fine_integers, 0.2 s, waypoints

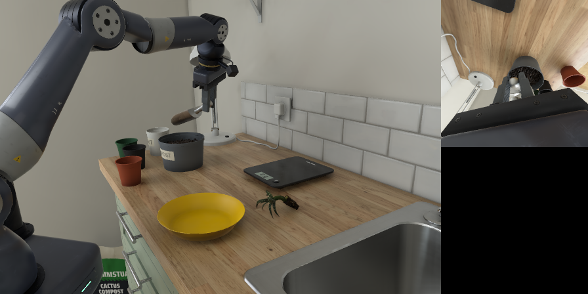R 261 608 207, -18 27 -95, -23 -95 -22, 22. Camera 588 -352 377, -28 92 -28, 96 28 -5
26120,60755,20732,-28585,2986,3096,2200

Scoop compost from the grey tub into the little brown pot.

26119,60690,20949,-28645,2946,2726,7
